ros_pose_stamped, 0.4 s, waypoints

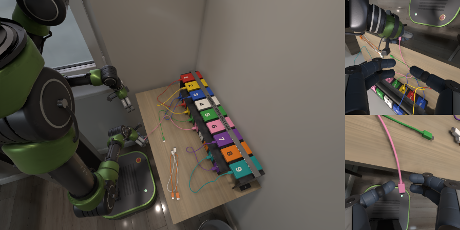R 257 31 -17, 59 -17 -79, 19 -92 34, 25, tips 0 -22 129, 12 20 130, -12 20 131. L 229 156 151, 24 -52 -82, 0 84 -54, 25, tips 0 22 129, 12 -21 131, -12 -21 131. Base. Camera 254 -455 910, 20 54 -82, 94 -33 1
right_pose: {position: {x: 0.2569, y: 0.0315, z: -0.0169}, orientation: {x: 0.935, y: 0.142, z: 0.294, w: 0.136}}
right_gripper: {position: 0.0250}
right_thumb: {thumb_x: 0.0000, thumb_y: -0.0218, thumb_z: 0.1294}
right_index: {index_x: 0.0115, index_y: 0.0204, index_z: 0.1304}
right_middle: {middle_x: -0.0115, middle_y: 0.0201, middle_z: 0.1308}
left_pose: {position: {x: 0.2291, y: 0.1564, z: 0.1506}, orientation: {x: -0.033, y: 0.953, z: -0.278, w: 0.117}}
left_gripper: {position: 0.0254}
left_thumb: {thumb_x: 0.0000, thumb_y: 0.0217, thumb_z: 0.1293}
left_index: {index_x: 0.0115, index_y: -0.0206, index_z: 0.1307}
left_middle: {middle_x: -0.0115, middle_y: -0.0209, middle_z: 0.1308}
base: {forward: 0.0000, left: 0.0000, turn_left: 0.000}

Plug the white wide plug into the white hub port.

right_pose: {position: {x: 0.2570, y: 0.0317, z: -0.0181}, orientation: {x: 0.935, y: 0.142, z: 0.295, w: 0.136}}
right_gripper: {position: 0.0138}
right_thumb: {thumb_x: 0.0000, thumb_y: -0.0153, thumb_z: 0.1294}
right_index: {index_x: 0.0115, index_y: 0.0142, index_z: 0.1304}
right_middle: {middle_x: -0.0115, middle_y: 0.0137, middle_z: 0.1308}
left_pose: {position: {x: 0.2292, y: 0.1564, z: 0.1505}, orientation: {x: -0.033, y: 0.953, z: -0.278, w: 0.117}}
left_gripper: {position: 0.0253}
left_thumb: {thumb_x: 0.0000, thumb_y: 0.0213, thumb_z: 0.1293}
left_index: {index_x: 0.0115, index_y: -0.0208, index_z: 0.1306}
left_middle: {middle_x: -0.0115, middle_y: -0.0210, middle_z: 0.1307}
